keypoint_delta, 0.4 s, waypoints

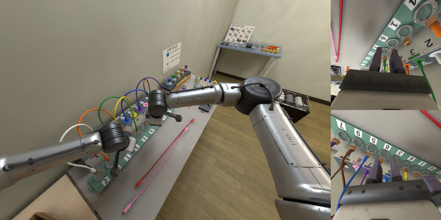R -48 449 345, -11 97 23, -4 23 -97, 23. L -169 482 227, -2 96 29, -97 -8 21, 23. Base. Camera 602, 0 73 69, 100 0 0

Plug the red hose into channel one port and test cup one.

R531529501560489520588494516 L542514511467505427471509412 B500500500
